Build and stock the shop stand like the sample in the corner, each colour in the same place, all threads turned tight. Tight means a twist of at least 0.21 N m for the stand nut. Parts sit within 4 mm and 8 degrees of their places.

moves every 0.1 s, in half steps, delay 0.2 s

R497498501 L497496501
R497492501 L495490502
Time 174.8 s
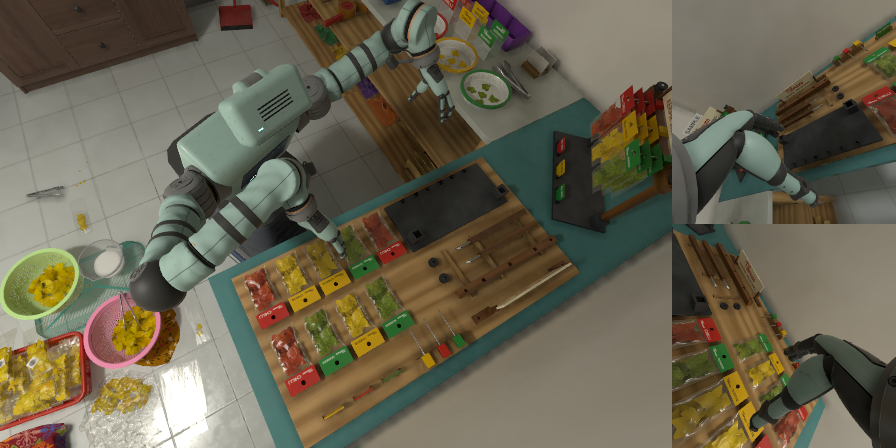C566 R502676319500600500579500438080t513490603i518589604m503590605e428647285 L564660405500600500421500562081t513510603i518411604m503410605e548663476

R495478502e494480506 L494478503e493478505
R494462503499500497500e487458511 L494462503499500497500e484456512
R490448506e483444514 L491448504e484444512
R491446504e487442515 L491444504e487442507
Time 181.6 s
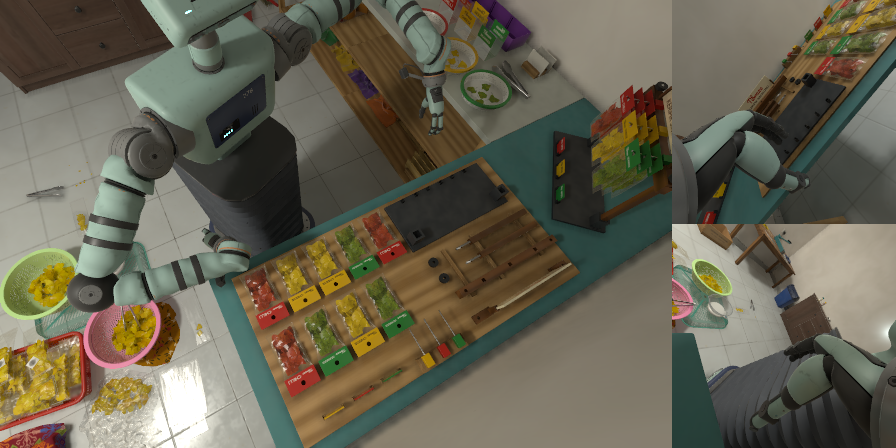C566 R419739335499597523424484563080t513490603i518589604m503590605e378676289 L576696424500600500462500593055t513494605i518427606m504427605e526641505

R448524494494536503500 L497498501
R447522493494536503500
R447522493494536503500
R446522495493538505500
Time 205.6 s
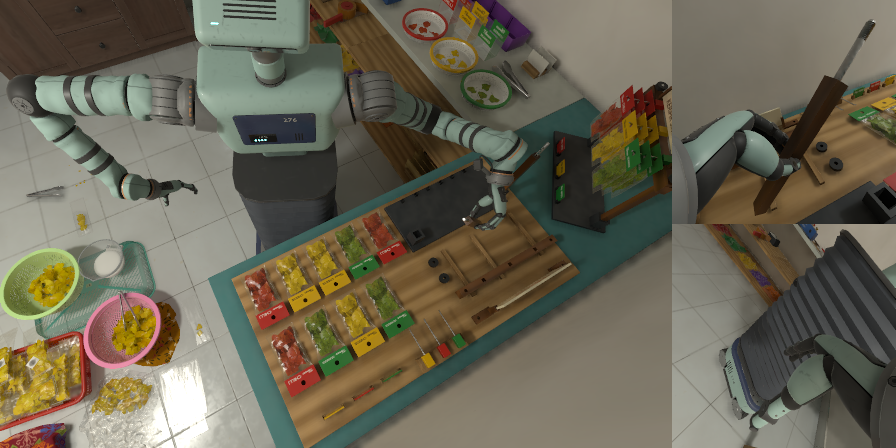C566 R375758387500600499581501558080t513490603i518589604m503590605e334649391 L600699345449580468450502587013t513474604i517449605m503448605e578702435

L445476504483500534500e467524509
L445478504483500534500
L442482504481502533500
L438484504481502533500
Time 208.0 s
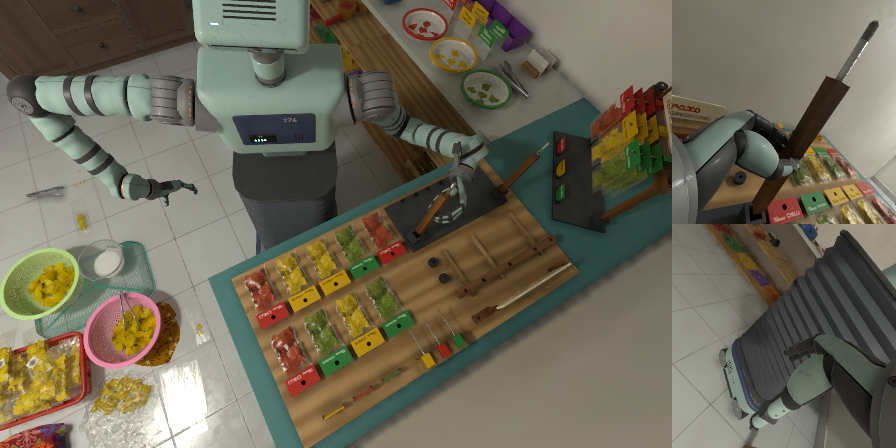C566 R375758387500600499581501558080t513490603i518589604m503590605e334649391 L571692346418531453450500587013t512474604i517448605m503448605e556715438

L500510500
hold
hold
hold
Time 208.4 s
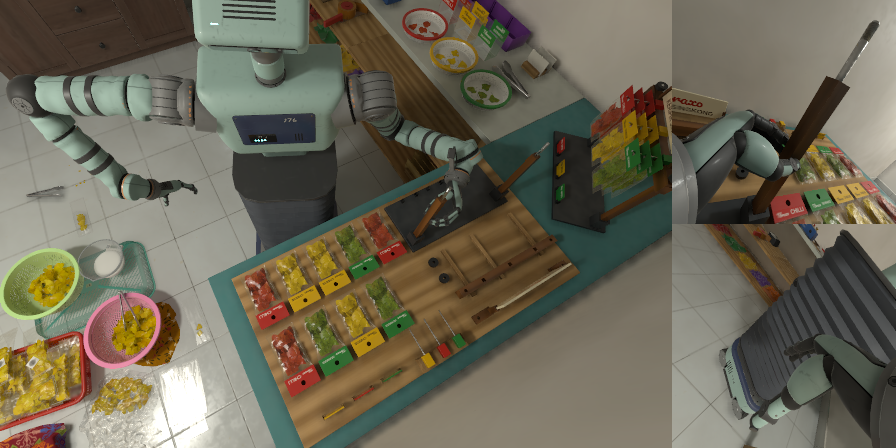C566 R375758387500600499581501558080t513490603i518589604m503590605e334649391 L571696346418531452450500586013t512474604i517448605m503448605e554716438

L501518503498500499500
L501540503
L502540501e471516491
L502528501
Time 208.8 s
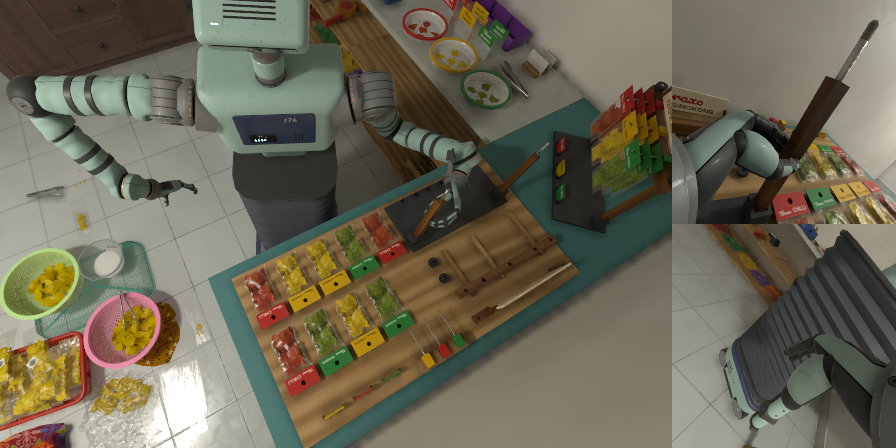C566 R375758387500600499581501558080t513490603i518589604m503590605e334649391 L571701346418531452450501586013t512474604i517448605m503448605e551717437

L502514501500500500500
hold
hold
hold
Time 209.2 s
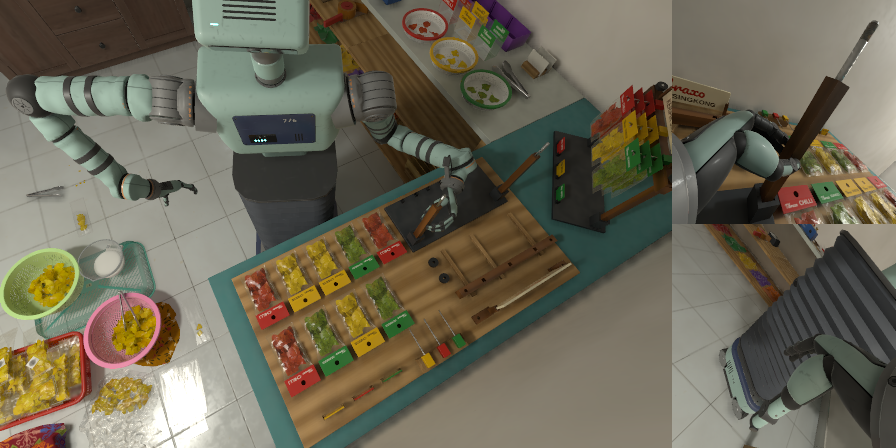C566 R375758387500600499581501558080t513490603i518589604m503590605e334649391 L571705346418531452450501586013t512474604i517448605m503448605e548719436

Lt500494498i500504499m500502499
Lt501500500i500501500m500501500
Lt500501500i500499500m500499500
Lt500501500i500498500m500498500
Lt500502500i500497500m500497500
L505498503t500502500i500497500m500497500
L520490513t500506500i500493500m500492500
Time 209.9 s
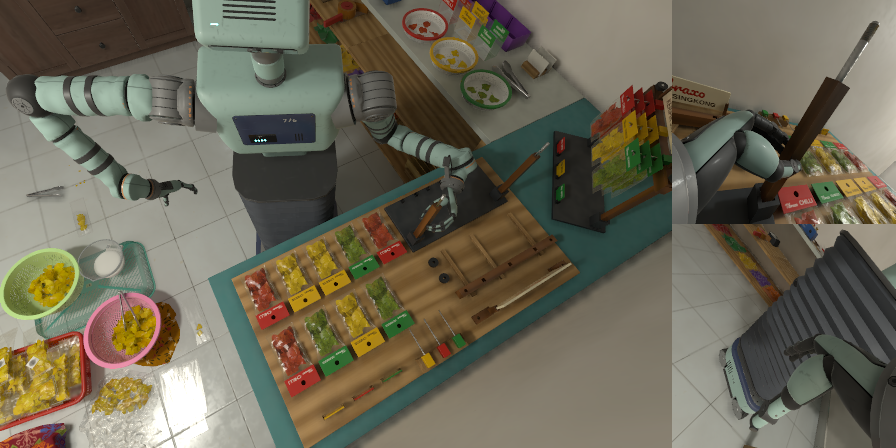C566 R375758387500600499581501558080t513490603i518589604m503590605e334649391 L571705346418531452450501586018t512477604i518446605m503446605e548719436

L540484522t501502500i500497500m500497500
L558484519503500495500t501506500i500493500m501493500
L567488508507500488500t501505500i500494500e556480495
L566498489512498479500i500495500
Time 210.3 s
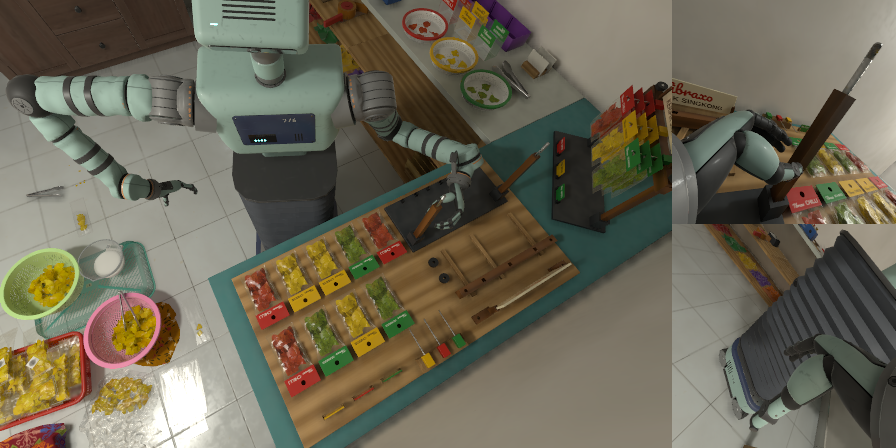C566 R375758387500600499581501558080t513490603i518589604m503590605e334649391 L579703349419533452450501586027t512481604i518441605m503440605e555715438

L562506471514498471500m500498500
L559508464518498469500
L557508463518498469500
L557508463517500470500e549482458
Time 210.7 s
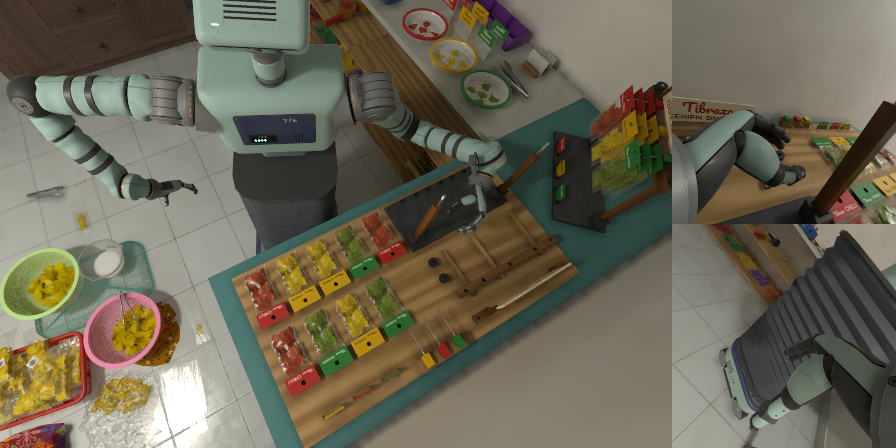C566 R375758387500600499581501558080t513490603i518589604m503590605e334649391 L594704345427553456450501586036t513485604i518436605m504436605e568711433

L557508463518500469500e544482454
L558506466518498469500
L560504467518498469500
L560504467518498469500
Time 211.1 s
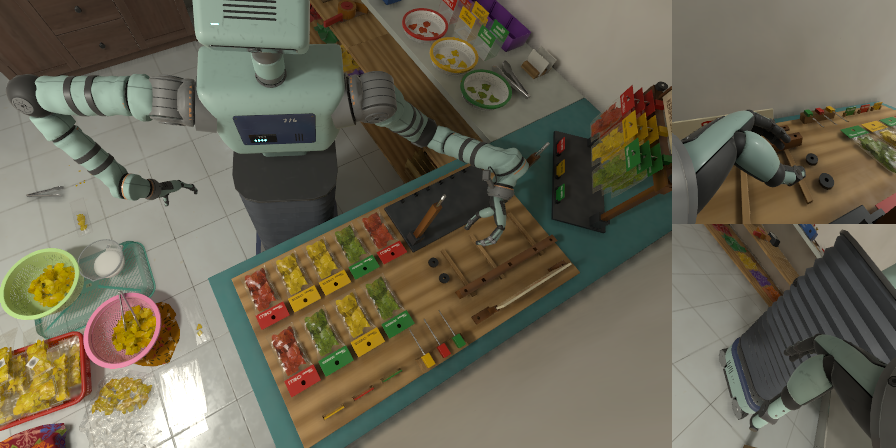C566 R375758387500600499581501558080t513490603i518589604m503590605e334649391 L607707337441573465450501587036t513485604i518436605m503436605e579706424

L561504470518498469500
L561502472518500469500e530478455
L563502473518500469500
L567500475518498469500
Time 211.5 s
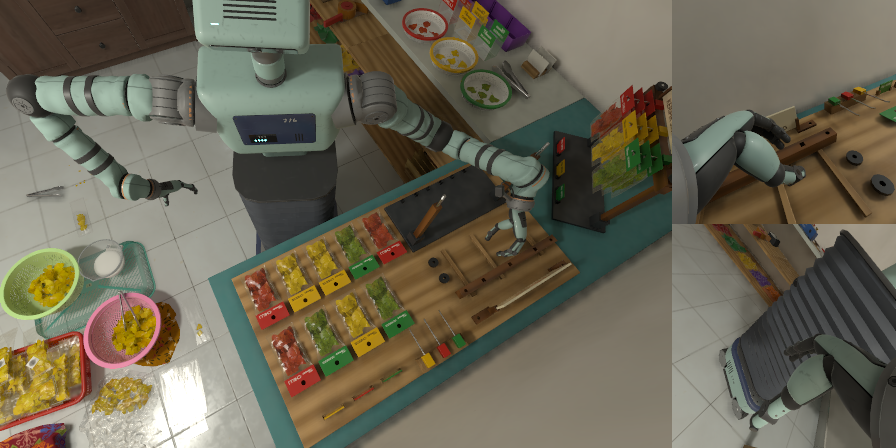C566 R375758387500600499581501558080t513490603i518589604m503590605e334649391 L621709330459588476450501587036t513485604i518436605m503436605e587700414

L565498479517498470500
L552498485515500477500
L537498491512500484500
L518498496
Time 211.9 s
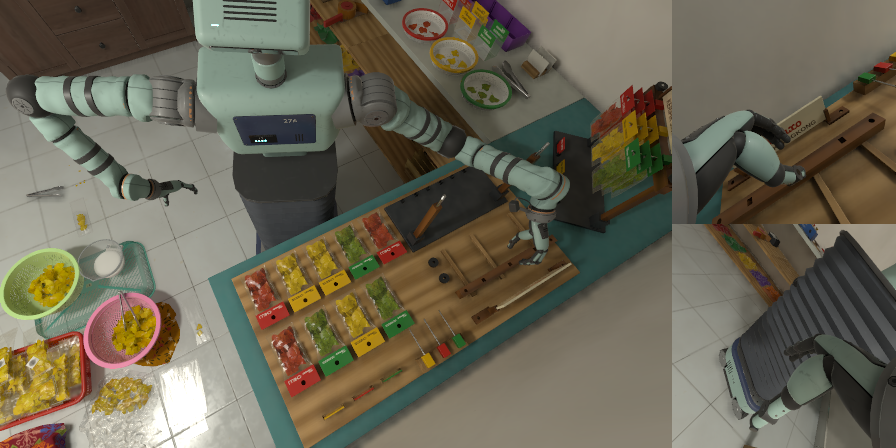C566 R375758387500600499581501558080t513490603i518589604m503590605e334649391 L636710326478597488450500587036t513485604i518436605m503436605e593693406

L504496500500500496500
hold
hold
hold
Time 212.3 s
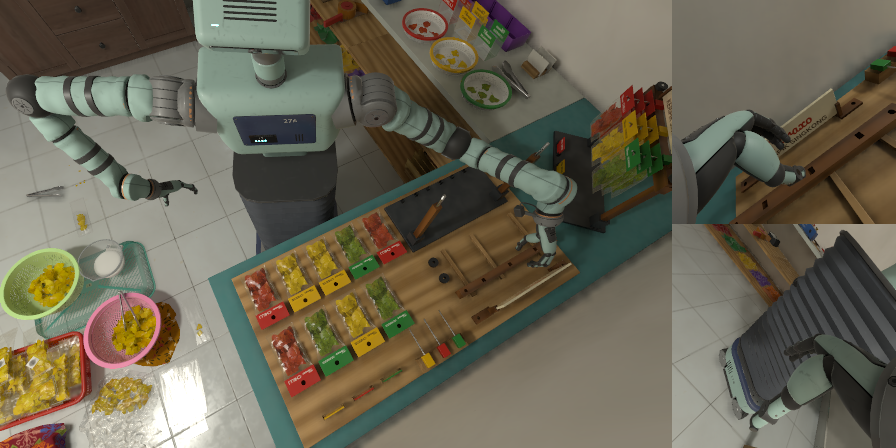C566 R375758387500600499581501558080t513490603i518589604m503590605e334649391 L638710326482598490450500587036t513485604i518436605m503436605e594692404

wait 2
L496498503
hold
L499496502
hold
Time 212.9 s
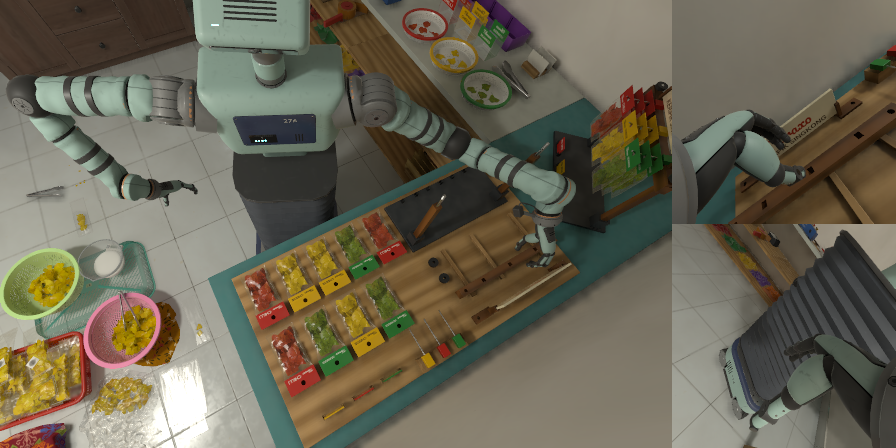C566 R375758387500600499581501558080t513490603i518589604m503590605e334649391 L638710325482598490450500587036t513485604i518436605m503436605e593693404

hold
L499516502
L499538502
L499554502e481530494
L500562500e477532492
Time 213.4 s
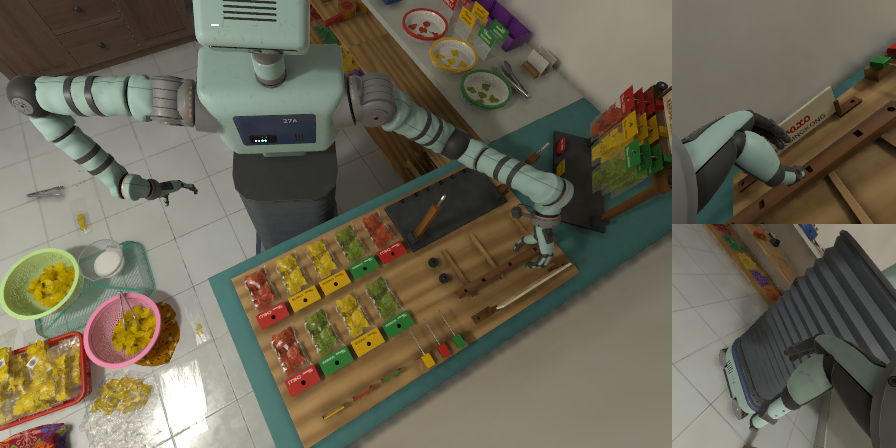C566 R375758387500600499581501558080t513490603i518589604m503590605e334649391 L638714325482598490450500587036t513485604i518436605m503436605e592695404

L500558500e481526494
L499550502t500497500i500503500m500503500e484522496
L498538503t500498500i500501500m500501500
L499526502t500493499i500504499m500502499
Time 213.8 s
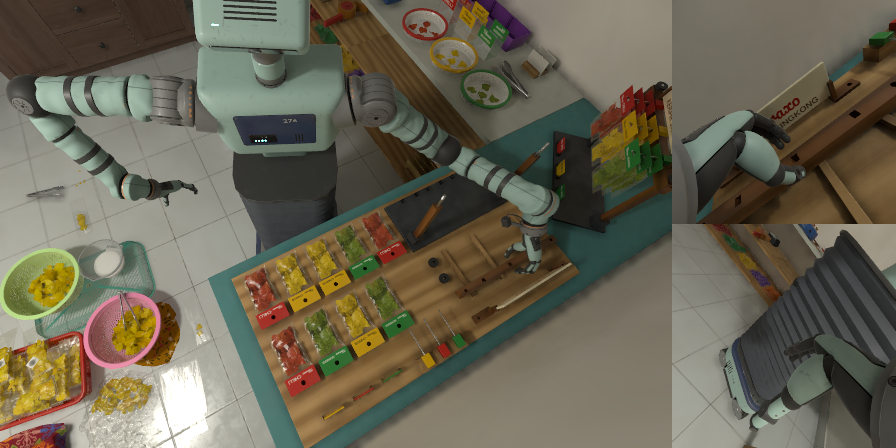C566 R375758387500600499581501558080t513490603i518589604m503590605e334649391 L638728325482598490450500587036t513485604i518436605m503437605e588701403

L499512502t500496500i500504500m500505500
Lt500496500i500504500
L499498502i500504500m500504500
Lt500497500i500504500m500505500
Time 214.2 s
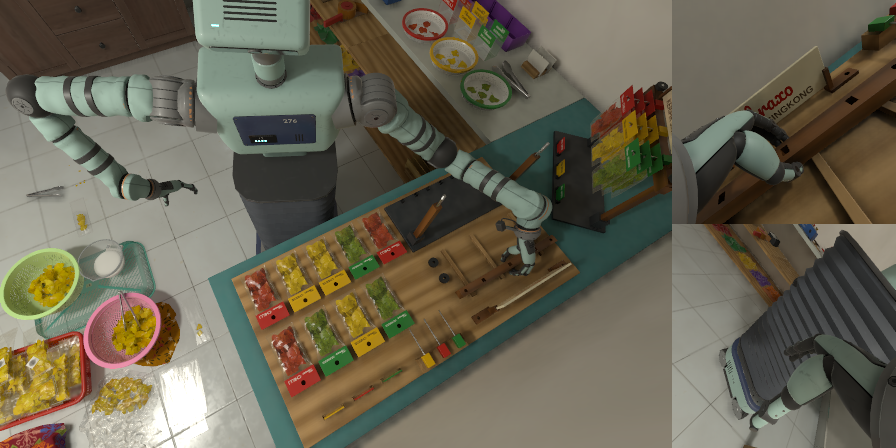C566 R375758387500600499581501558080t513490603i518589604m503590605e334649391 L638732325482598490450500587026t513480604i518441605m504441605e587702403

Lt500497500i500504500m500505500
Lt500497500i500504500m500505500
Lt499500500i501500500m500501500
Lt500495499i500502499m500501499
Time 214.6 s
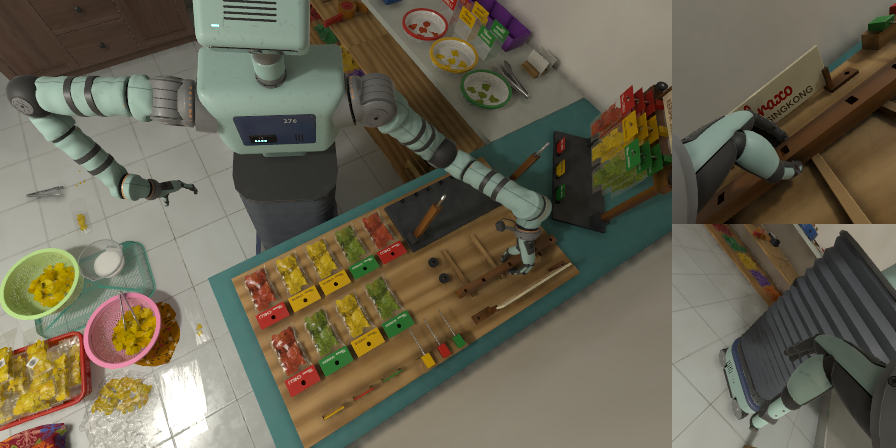C566 R375758387500600499581501558080t513490603i518589604m503590605e334649391 L638732325482598490450500587021t513479605i518445605m503445606e587702403

L501494503t501490498i500504499m500502499
L501478503
L499456502t501490498i500505499m500504499
L499430502i499506498m500505498
L497410501t500491498
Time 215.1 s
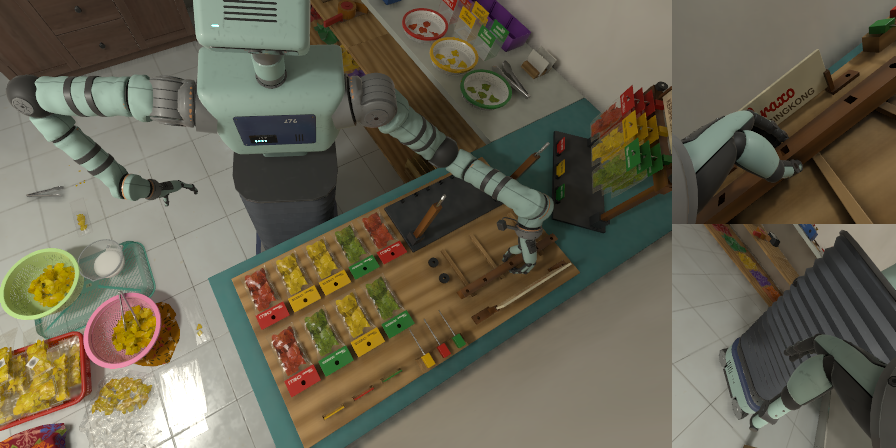C566 R375758387500600499581501558080t513490603i518589604m503590605e334649391 L638728325482598490450500587020t513477604i518444605m503444606e588701403

L491402492503496499500e526460494
L485400482505494498500
L475402475509492496500
L467406470514490496500
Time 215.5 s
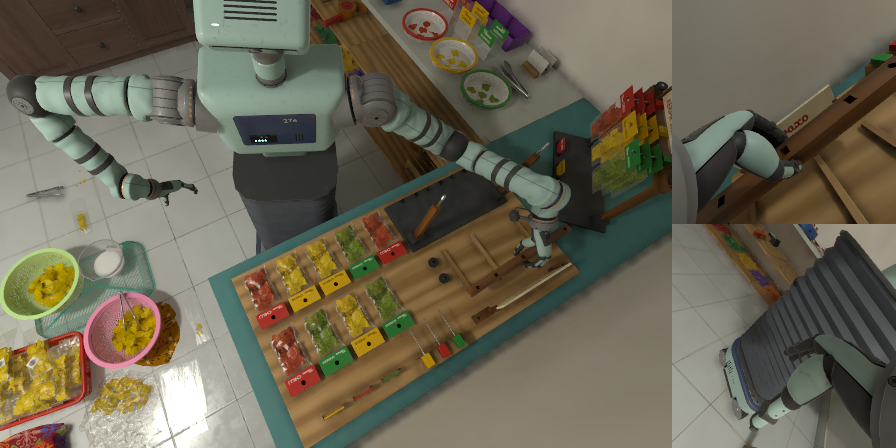C566 R375758387500600499581501558080t513490603i518589604m503590605e334649391 L636708323483598491448499586020t513477605i517445605m503445605e594692403

L461406476513490498500
L458404485510492499500e526434482
L455404498507494499500
L456406510507494499500
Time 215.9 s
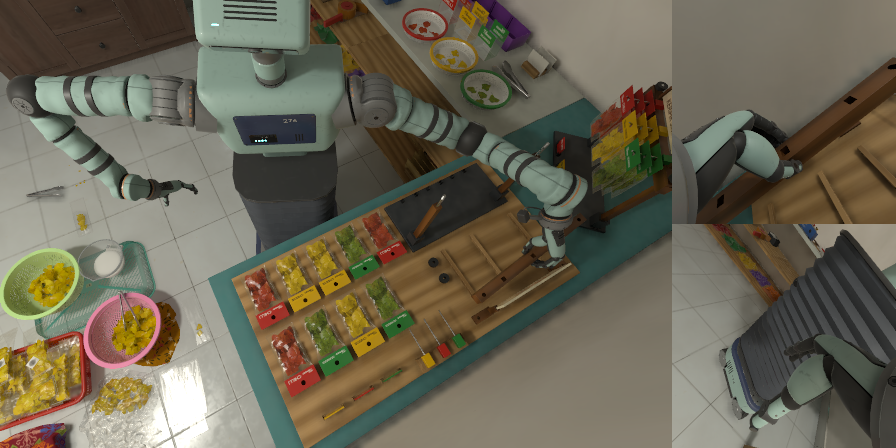C566 R375758387500600499581501558080t513490603i518589604m503590605e334649391 L627685318486599500442492581020t513477605i517445605m503445605e600677399

L455408523506496501500
L454412536505498503500
L455418548
L456426558500502504500
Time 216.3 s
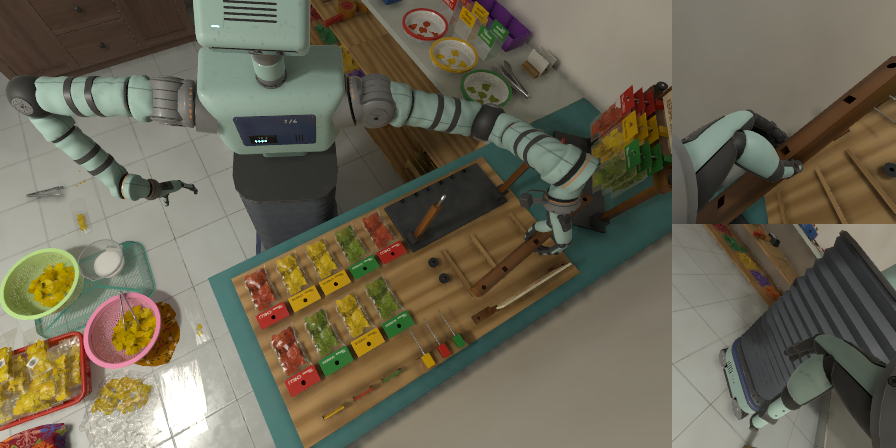C566 R375758387500600499581501558080t513490603i518589604m503590605e334649391 L617666324486599504439488578020t513478605i517445605m503445605e604660402

L460440572497504505500e499490538
L465454586494506506500e496516548
L473472597491508504500e491536557
L482490602489510503500
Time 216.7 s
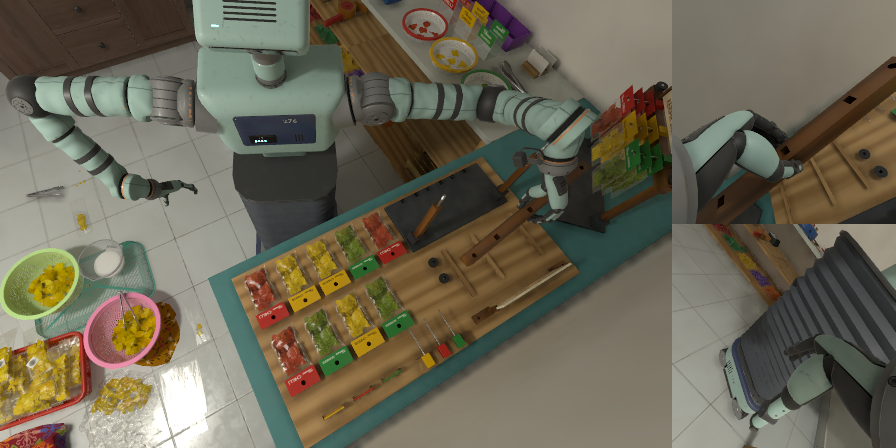C566 R375758387500600499581501558080t513490603i518589604m503590605e334649391 L609656337484599502441489580020t513478605i517445605m503445605e604658411

L488504603486510504500e477554579
L493512599486510504500e470552582
L496514580490510501500e469540572
L498510556493506501500
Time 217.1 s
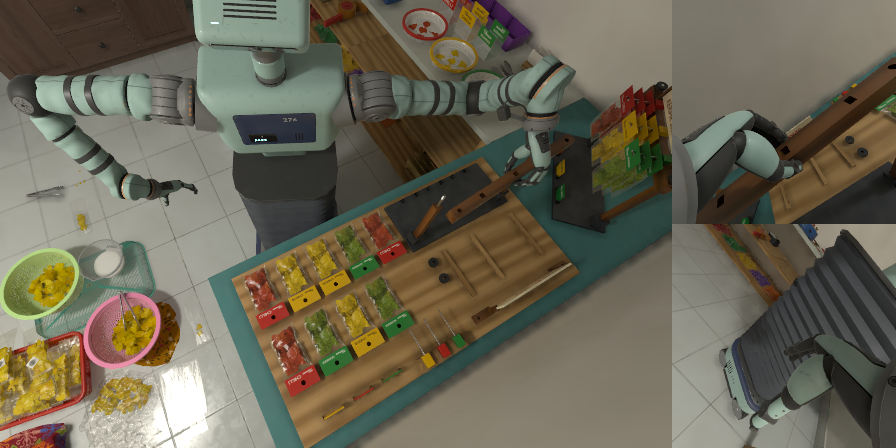C566 R375758387500600499581501558080t513490603i518589604m503590605e334649391 L606656358482598492447497585020t513478605i517445605m503445605e599670427

L501504531
hold
hold
hold
